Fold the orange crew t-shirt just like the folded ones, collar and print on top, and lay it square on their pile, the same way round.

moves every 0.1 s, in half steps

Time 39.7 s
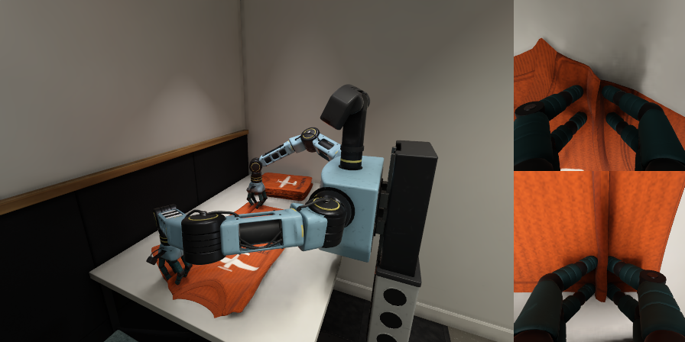C517 R496643558500600500412500547003t519492632i519511631m481512631r481488631e565556547 L427644426500600500412500547020t519510631i519474631m481477631r481517630e470571366

R500508500t500506499i500495500m500502500r500504500 Lt500496500
R500508500t500501499i500494499r500499500 Lt500495500
Rt500504498i500496498m500497499r500503499 Lt500495500
Rt500517492i500477488m500477490r500522489 Lt500495500
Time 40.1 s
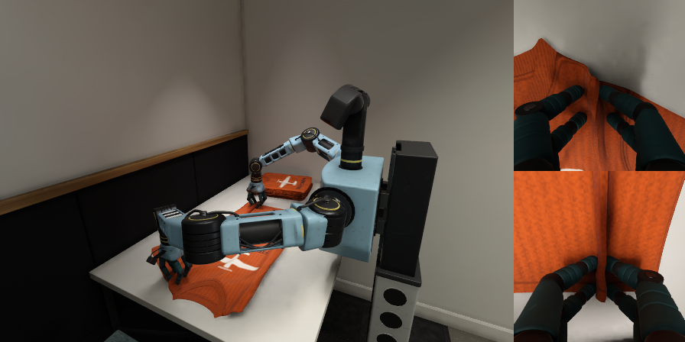C517 R496643558500600500412500547002t519492632i519510632m481511630r481489631e565556547 L427644426500600500412500547015t518505631i519474631m481477631r481517630e470571366

R502506501t500528482i500463473m500463475r500537474 Lt500495500
Rt500534475i500456461m500459465r500542464 Lt500494497i500510498m500510497r500491497
Lt500483489i500530489m500530488r500472487
R502506501r500541464 L501506498t500474480i500544475m500544473r500459472
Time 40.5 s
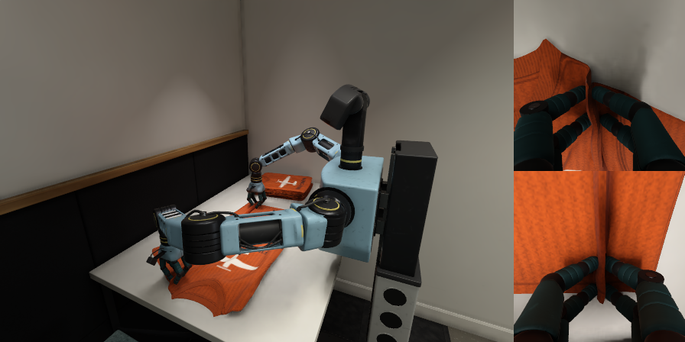C517 R496643558500600500412500547000t519494631i519510631m481508630r481492630e565556547 L427644426500600500412500547001t518498628i519481629m481488628r481506626e470571366

L500504500t500475480i500542472m500539472r500464472
Lm500536474r500467474
L500506500
R502508501
hold
L500508500t500474480
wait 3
L500506500
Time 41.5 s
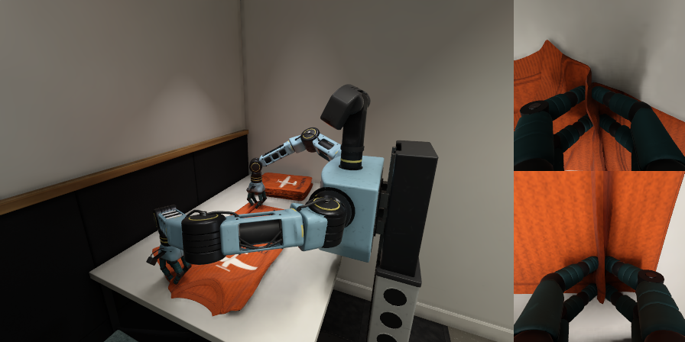C517 R496643558500600500412500547000t519494631i519510631m481508630r481492630e565556547 L427644426500600500412500547001t518498628i519481629m481489628r481505627e470571366

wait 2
R502504499e495492496 L502504499
R504500499 L502498499
R507492498 L505490497
R512482495 L510480495
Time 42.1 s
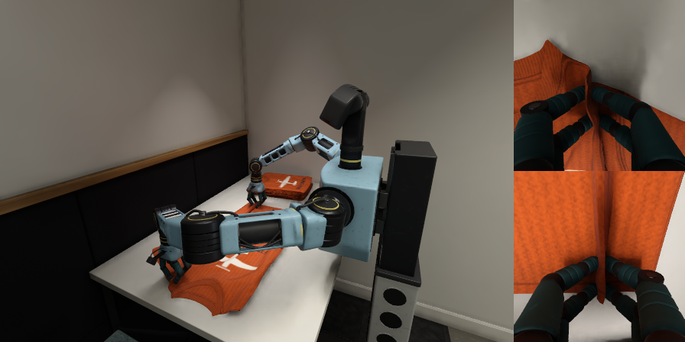C517 R496643558500600500412500547000t519494631i519510631m481508630r481492630e565555547 L427644426500600500412500547001t518498628i519481629m481489628r481505627e470570366

R517470493501500498500 L514470494501502502500
R519462491 L517462491
R522458488 L520456489
R527454487 L525454487
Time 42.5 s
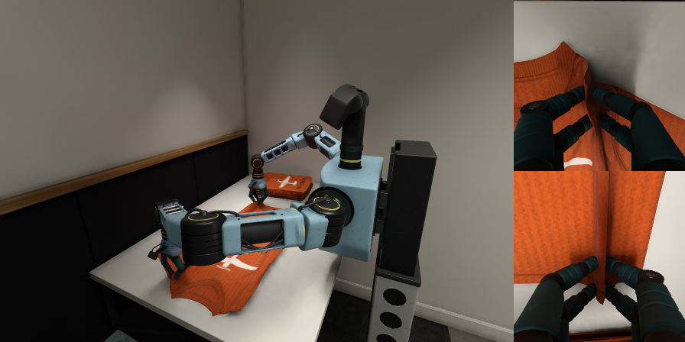C517 R499638557500600500412500547000t519494631i519510631m481508630r481492630e569551548 L429638425499600501412499548001t518498628i519481629m481489628r481505627e471568362

R532450484 L530450484
R536448484 L535448481
R539448480 L538448478
R542448479 L540448477
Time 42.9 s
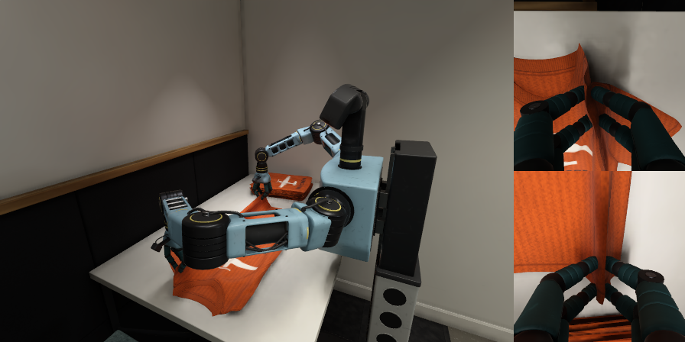C517 R504629555500600500412500547000t519494631i519510631m481508630r481492630e576547548 L434630422499600501412499548001t518498628i519481629m481489628r481506627e474565356

R542448477 L542448477
R544450478 L545448476
R544450478 L545450474
R546450478 L547452475
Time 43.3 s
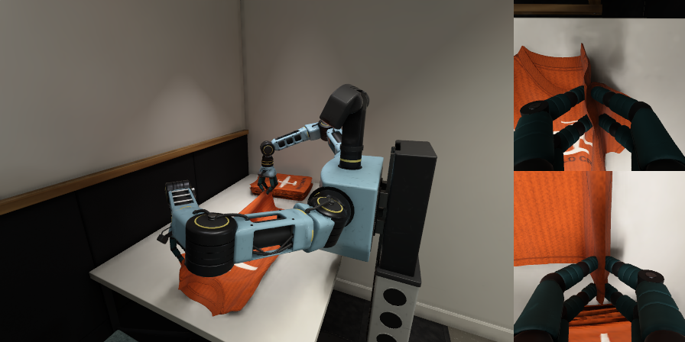C517 R511620551500600500412500547000t519494631i519510631m481508630r481492630e586544549 L441620418499600501412498548001t518498628i519481629m481489628r481506627e477563349

R547450476 L547452475
R547452476 L547452475499500498500
R545452476 L545452474
R545454476 L545452476
